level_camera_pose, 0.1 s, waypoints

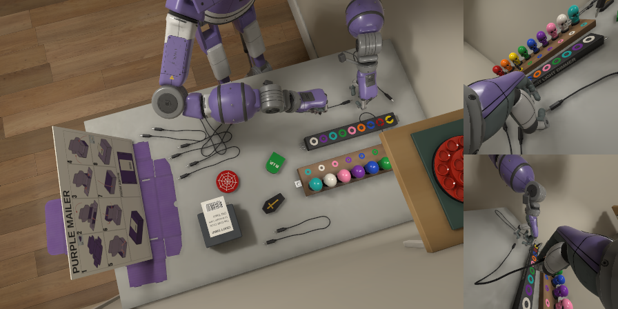R 291 1045 402, 43 89 -13, 87 -37 33, 0, tips 15 38 124, 16 58 126, 7 44 63, -11 42 56. L 458 1156 485, -1 100 -1, -31 1 95, 11, tips 18 -29 107, 17 -65 108, 7 -43 74, -10 -41 66. Base. Camera 1181, 1 97 23, 100 -1 0
R573761351543589487587463533000t500500500i500500500m500500500r500500500 L614789371499600499469501595011t500500500i500500500m500500500r500500500 B500500500

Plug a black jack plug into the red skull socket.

Rt501517493i503481492 L611793371499600499469501595011i500501500 B499500500
